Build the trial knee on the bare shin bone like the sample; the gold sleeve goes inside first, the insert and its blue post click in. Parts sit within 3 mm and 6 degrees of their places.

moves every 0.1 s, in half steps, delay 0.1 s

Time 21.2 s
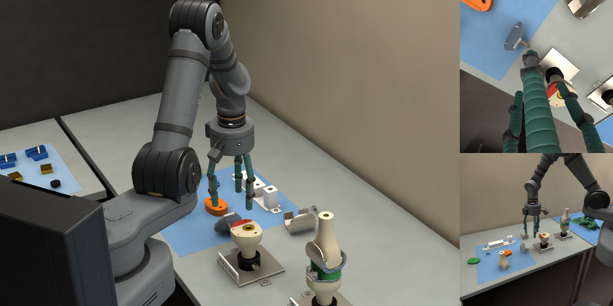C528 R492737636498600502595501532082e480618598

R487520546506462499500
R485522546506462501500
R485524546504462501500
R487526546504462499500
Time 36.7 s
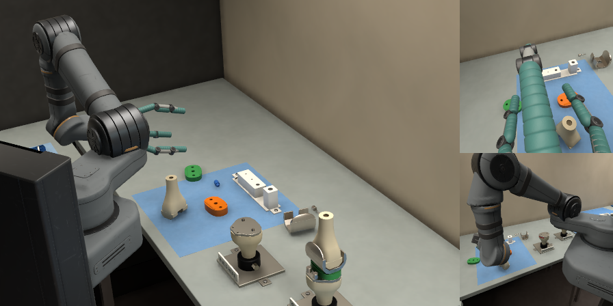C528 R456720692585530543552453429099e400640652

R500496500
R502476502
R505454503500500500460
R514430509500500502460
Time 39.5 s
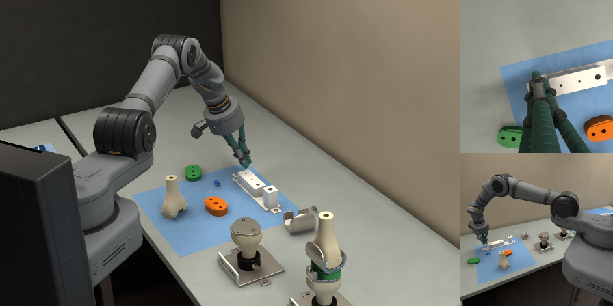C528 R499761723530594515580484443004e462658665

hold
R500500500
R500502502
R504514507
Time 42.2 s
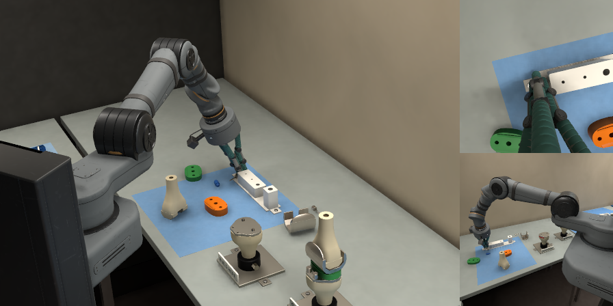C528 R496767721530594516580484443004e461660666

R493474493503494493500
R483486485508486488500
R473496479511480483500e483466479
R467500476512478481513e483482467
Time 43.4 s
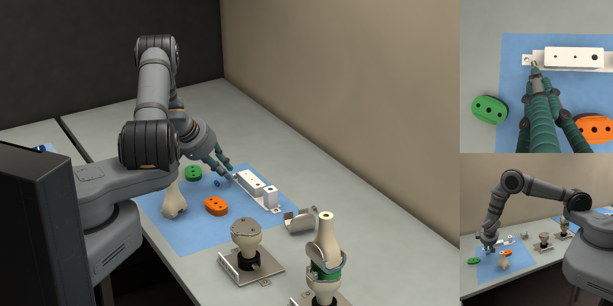C528 R485762713543582538588472462017e454653652

R498500500
R500502502500504498500
R503506504502510498500
R505510505504516497500
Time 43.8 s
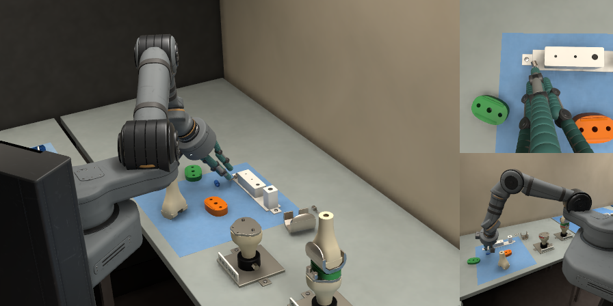C528 R485762713543582537587472461017e454653653

R509512504504518497500
R509514504502514498500
R509514506502510498500
R510516508
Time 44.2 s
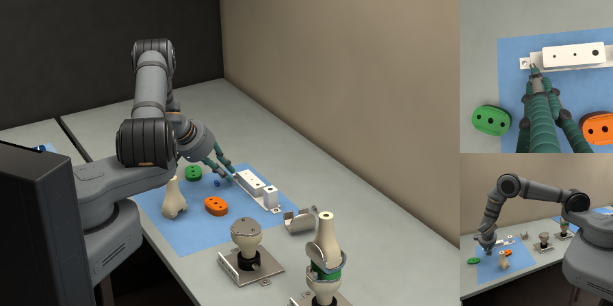C528 R486765714549581534582471451017e452657656

R511516506
R507512505
hold
hold
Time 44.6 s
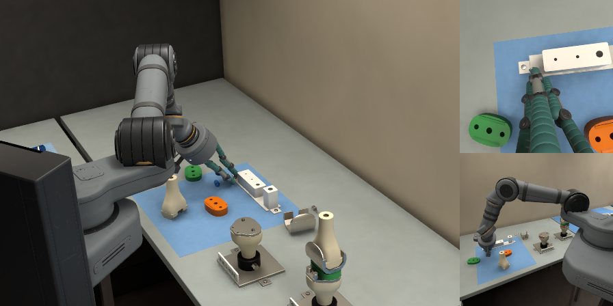C528 R488768715550580533581471449017e452660657

R502504502500500500492
R502504502500500500492
R502504502500500500485
hold
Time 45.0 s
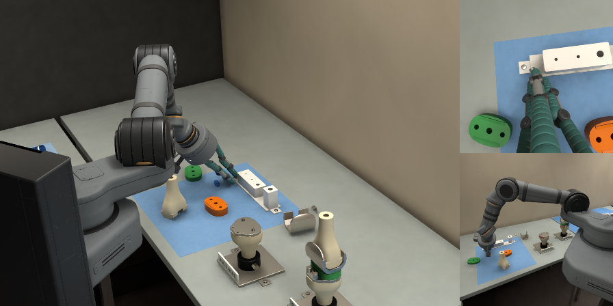C528 R488768715550580533581471449010e452660657

hold
hold
hold
hold
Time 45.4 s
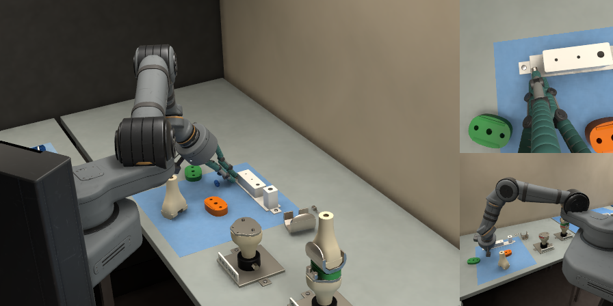C528 R488768715550580533581471449005e452660657

hold
hold
R500478500
R495458497
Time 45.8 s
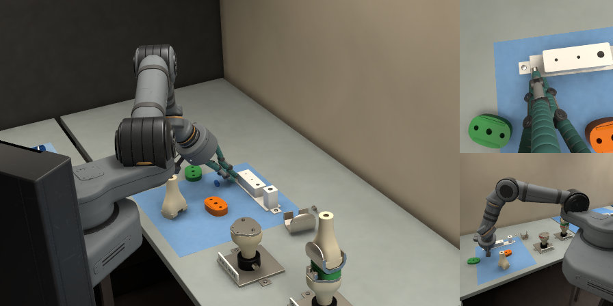C528 R488768715550580533581471449004e452660657

R469456486496500503500
R437470472497500505500
R413488465497500505500
R408502460495500505500
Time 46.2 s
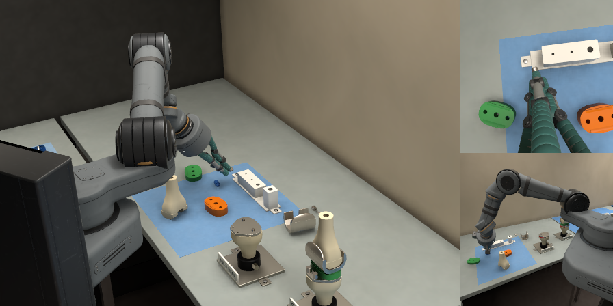C528 R484761713549581533581472449004e449651655

R412512461495500505500
R423520465495502505500
R444524475495502505500
R466526485
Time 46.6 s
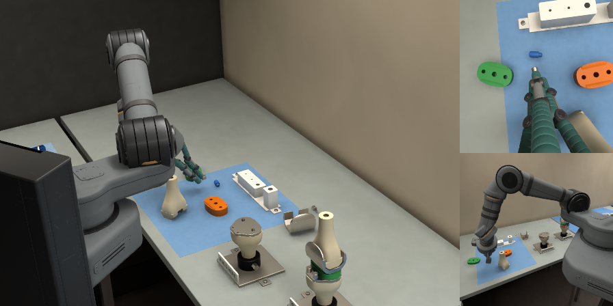C528 R463762704546584530582473450004e437649653

R484528493
R496526499500498502500
R500516500
R500506500500500502510
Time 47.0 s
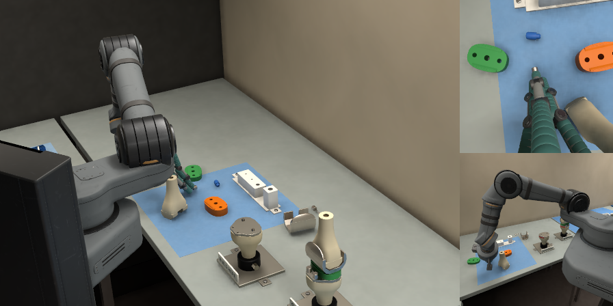C528 R459767702544585529583474450004e434653653

hold
R500498500
hold
hold
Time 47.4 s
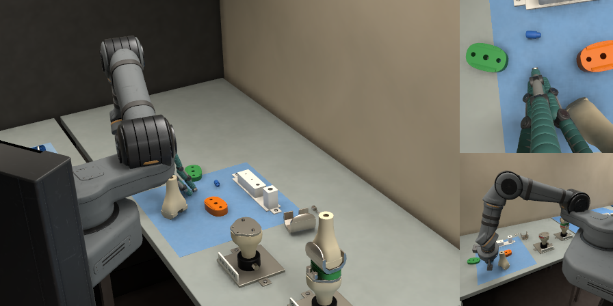C528 R459768702544585529583475450015e434653653

hold
R491482494
R483460489e486460493
R484432491e488438490
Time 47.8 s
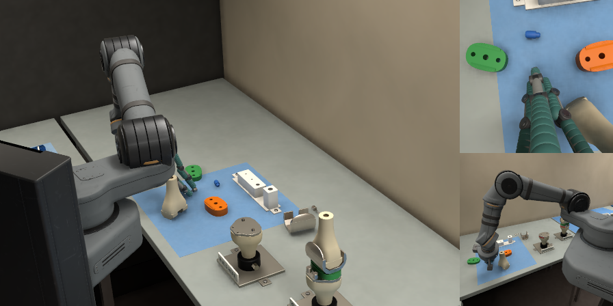C528 R458767701544585529583475450016e434652653

R493414495500500498513
R500400500
R504400499498500500500
R507396505496500503500
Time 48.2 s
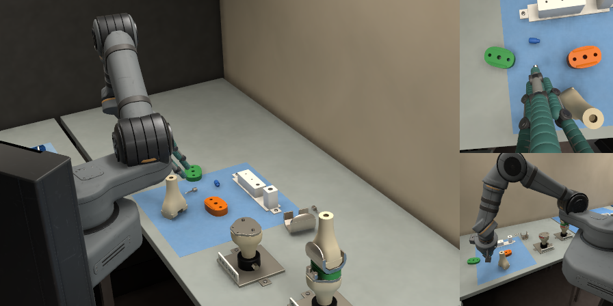C528 R456752700544585530583475450018e433637648

R510398508493502506500
R519408510488502513500
R525424513484500522500
R526454515481500526500
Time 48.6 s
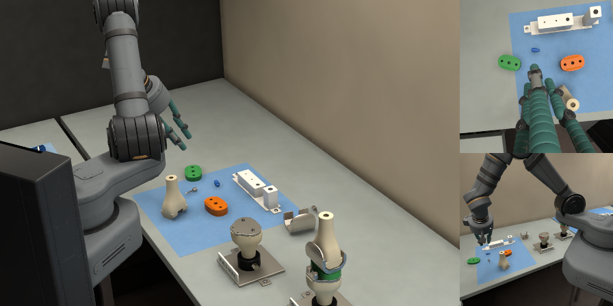C528 R458728701539588526584477451029e437621641

R522482516481500528500
R517508515482498530500
R515526511482498530500
R514546509482498530500
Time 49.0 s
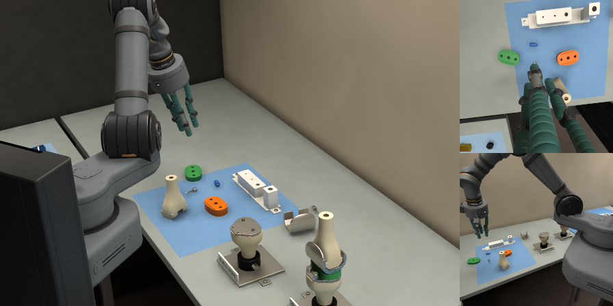C528 R463722704519597513588488454029e446621644

R512560508485498528500
R507562505490498519500
R504552501
R500530500500500502500
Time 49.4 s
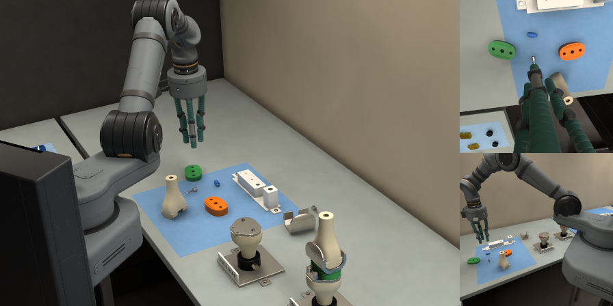C528 R465734706500600500590500456029e455633654

R500510498
hold
hold
hold
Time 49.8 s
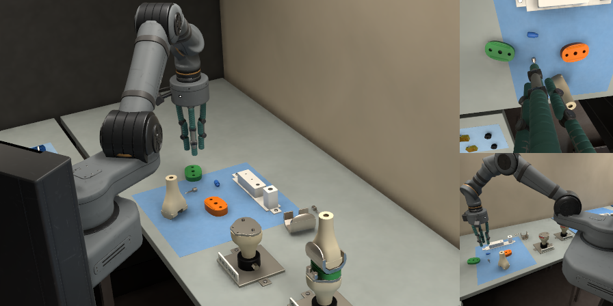C528 R465738706499600500590501456029e456635655

R500508500e500510500
R500524500e500526500
R500538500e500540500
R500548500e500548502
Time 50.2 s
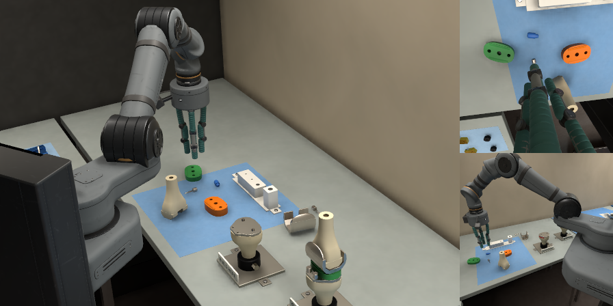C528 R465740706499600501590501456029e456638655

R500556500e501552504
R500554500e501550504
R500548500e500548502
R500544500e500546500
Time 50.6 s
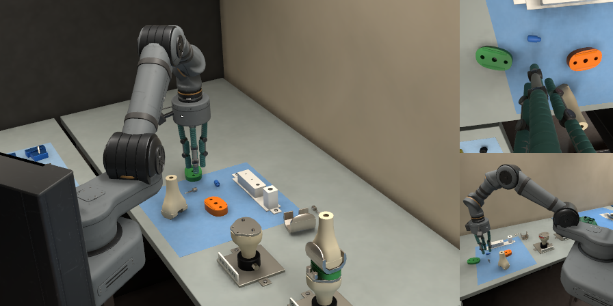C528 R465753706499600500590501456029e456648655

R500540500e500544500
R500530500e499538496
R500516500
hold
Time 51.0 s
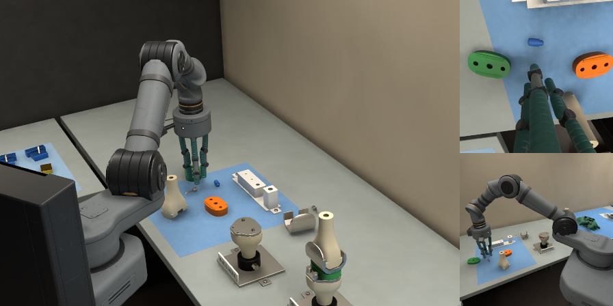C528 R465761706499600501590501456029e456658655

hold
hold
hold
R500518500500498500500
R500536500
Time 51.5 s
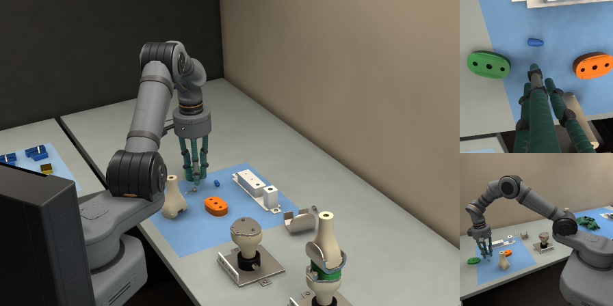C528 R465761706499600501590501456029e456658655

R500542500
R500536500
R500520500
hold
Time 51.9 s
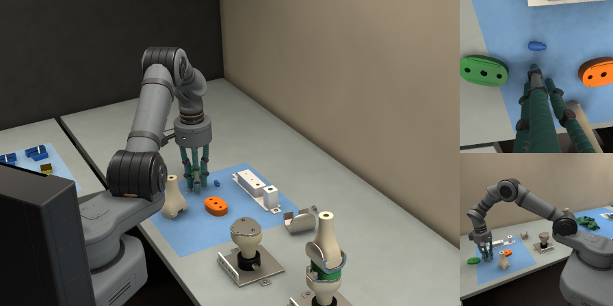C528 R465768706499600500590501456029e457662657

hold
hold
hold
R500502500498500502479
hold
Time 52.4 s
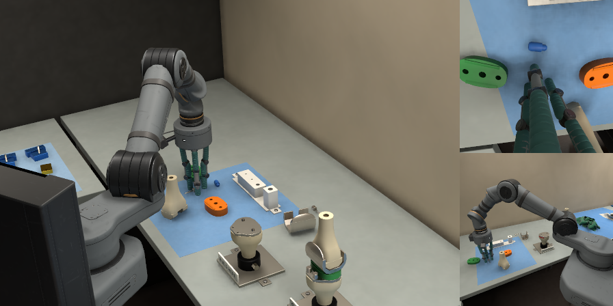C528 R465769706500600501590501457029e457662657

hold
hold
R498500500
hold
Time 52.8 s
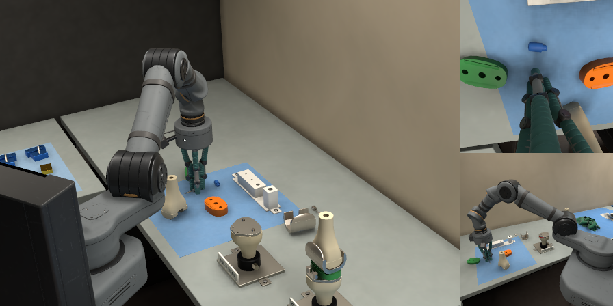C528 R465769706499600500590501456015e457663658

hold
hold
hold
hold
R500476500
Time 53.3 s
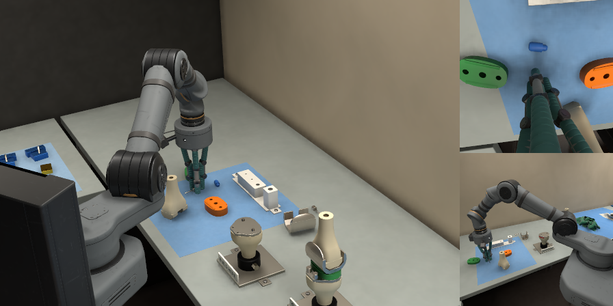C528 R465769706499600500590501456014e457663658

R502448498500500498500
R503424485496504493500
R508414470491510488500
R511418455486516482500
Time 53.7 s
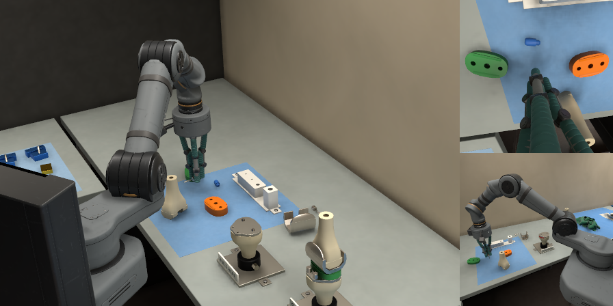C528 R466760705501600500590499455014e456657654

R516432439483522477500
R517446435484524473500
R517456433484522471500
R517464433484522471500
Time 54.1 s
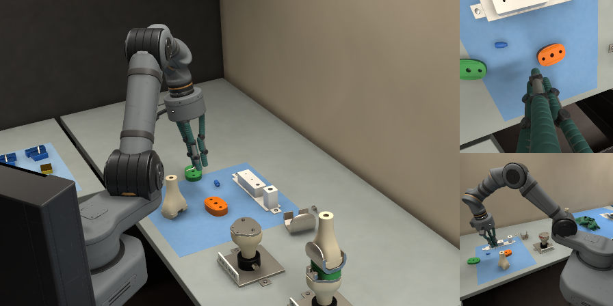C528 R469743691518598488579479442014e450647648

R517470435486522470500
R517474435488522470500
R519476435487522468500
R519478435489522468500
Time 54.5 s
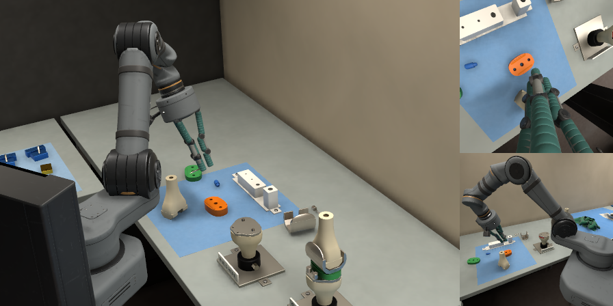C528 R473737679533592477565461435014e445642644

R517480435491520467500
R515482434491520465500
R517484433491520465500
R517486435493518465500
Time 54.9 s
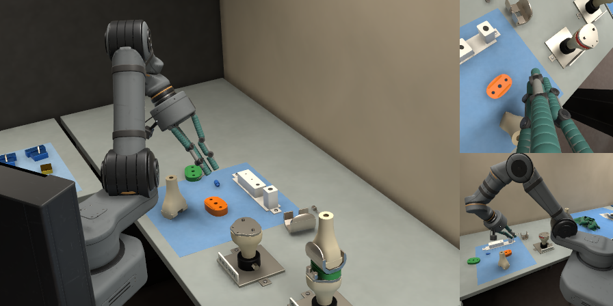C528 R477733663551578464539442429014e441640642

R518486437495516466500
R515488436497516466500
R515490436497516464500
R515490436497514464500
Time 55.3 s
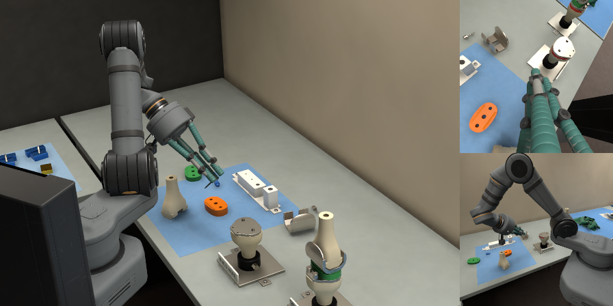C528 R481730649564563455514433427014e437640642

R516492438497512464500
R516492438497512464500
R515494436499510464500
R516496438501510465500
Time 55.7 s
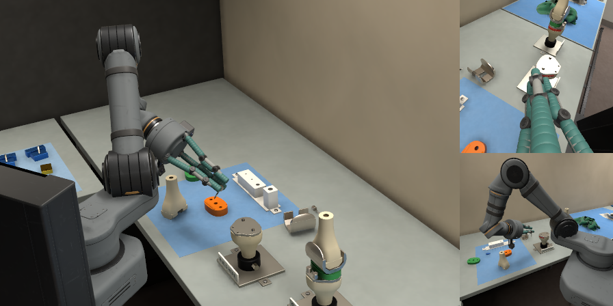C528 R485728636574542448489432428014e434644646

R516496438501508465500
R514498438501508463500
R514500438501506463500
R512504440501504465500e493566524
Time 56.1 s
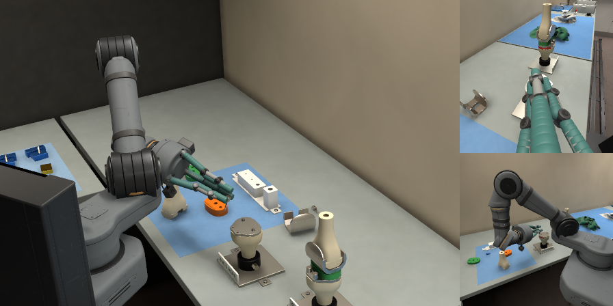C528 R488728622580521444466439428014e432653653

R513506444502504469500e494568522
R511512455503504475500e498560521
R506516470503502483500
R501510485
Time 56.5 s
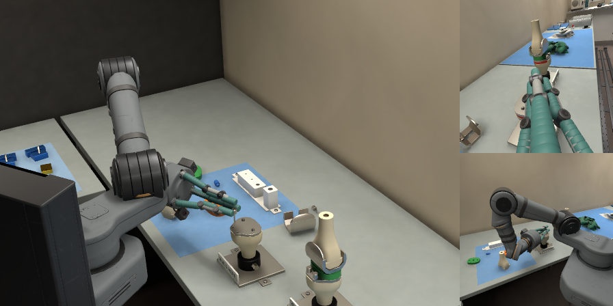C528 R491730611582503443452449429014e430667658

hold
R500500498500502500500
hold
hold
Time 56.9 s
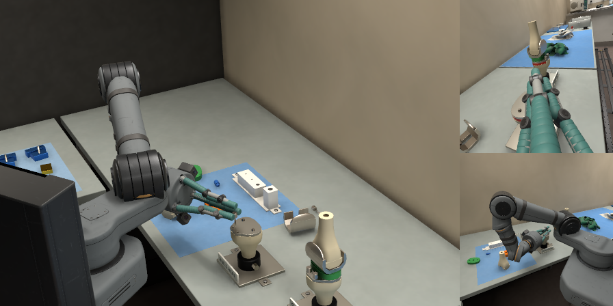C528 R491730610582502442451450429014e430671659

R504510499498500500500
R508518498496500501500
R508520498
R504518499
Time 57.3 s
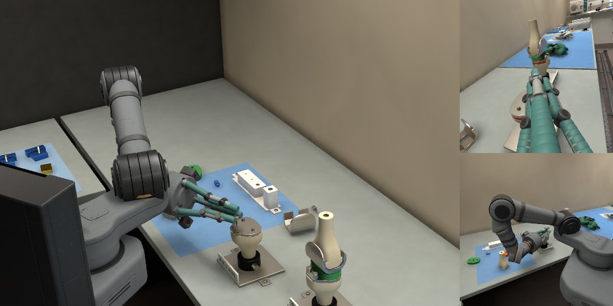C528 R492732610582501442451449430014e431674660

R500522500
R500524500
R500516500
hold
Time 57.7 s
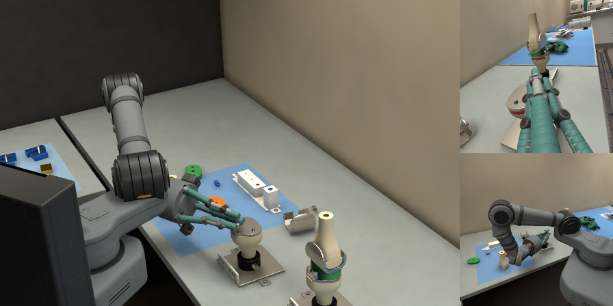C528 R493737610582500442451448430014e431679662

hold
hold
R500500500500500500510
R500500500500500500508
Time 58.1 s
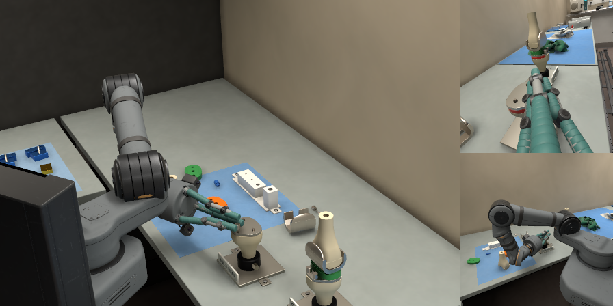C528 R493738610582501442451448430014e431679662

hold
hold
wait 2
R488482511
R480466521499500504507
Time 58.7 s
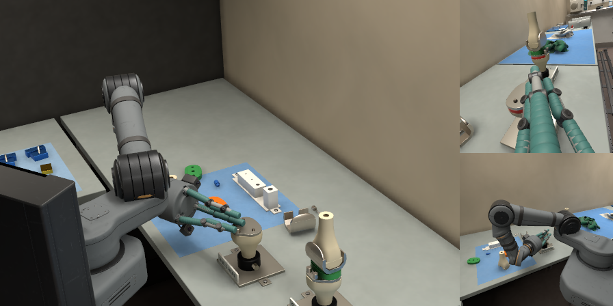C528 R493738610582501442451448430022e431679662

R491470526493500516500
R508482527487498527500
R520490527486496531500
R522494528486496533500
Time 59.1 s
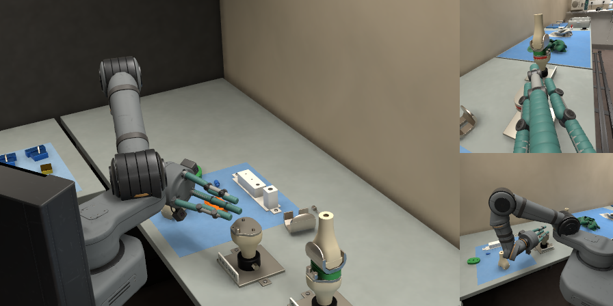C528 R491732615581510443460438433029e431668659

R522496528485494534500
R525500530485492534500
R525500530484492532500
R524500528486492531500
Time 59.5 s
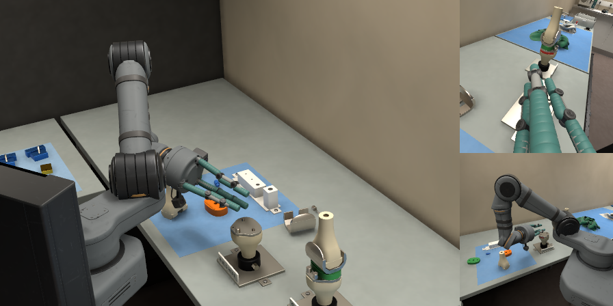C528 R496731621580522444478424439029e438656654

R524502526486490533500
R524502526486488533500
R524502528486486533500
R524502528486486533500
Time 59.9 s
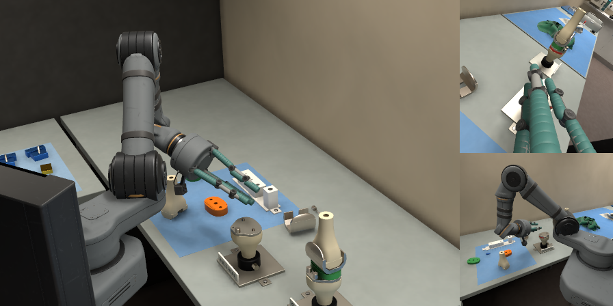C528 R501731628576538447506415448029e445649648

R524504526488486533500
R524504526488484533500
R524504526488484531500
R524504528490482531500
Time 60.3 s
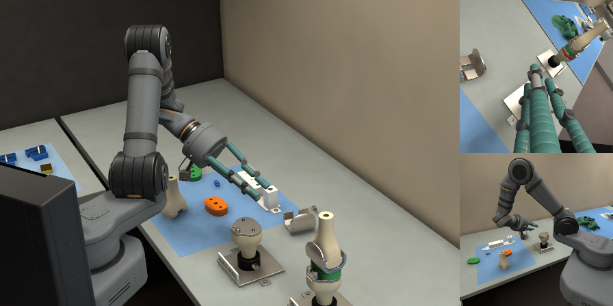C528 R507732634570551450532415458029e451643642

R524506528490480531500
R526506525490480531500
R526506525492480530500
R524506528492480530500
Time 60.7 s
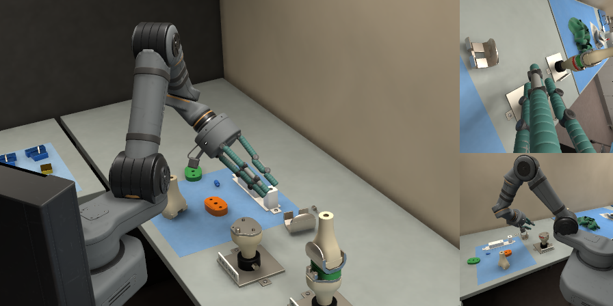C528 R512733639564563455556423471029e456641637

R524506528492478530500
R524508528494476530500
R524508526494474530500
R524508526495474527500
